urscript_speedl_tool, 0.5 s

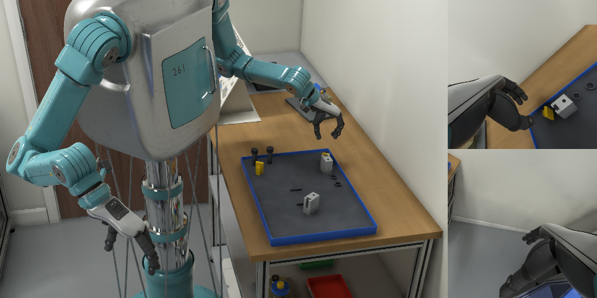R -196 795 892, 0 100 0, 86 0 -51, 96, tips 15 -12 123, 21 106 124, 4 106 125. L 318 921 1598, 1 100 1, -98 1 -21, 36, tips 15 -22 125, 24 -73 126, 6 -72 125. Base. Camera 1888, 0 52 85, 100 1 0

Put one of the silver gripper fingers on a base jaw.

speedl(in_tool([0.000, 0.000, 0.000, 0.00, 0.00, 0.00]), a=5) # right
rq_move(0) # right
set_thumb([0.000, 0.000, 0.000]) # right
set_index([0.000, 0.000, 0.000]) # right
set_middle([0.000, 0.000, 0.000]) # right
speedl(in_tool([0.105, 0.034, 0.032, -0.01, 0.01, 0.00]), a=5) # left
rq_move(160) # left
set_thumb([0.000, 0.000, 0.000]) # left
set_index([0.000, 0.000, 0.000]) # left
set_middle([0.000, 0.000, 0.000]) # left
set_base([0.000, 0.000, 0.000])
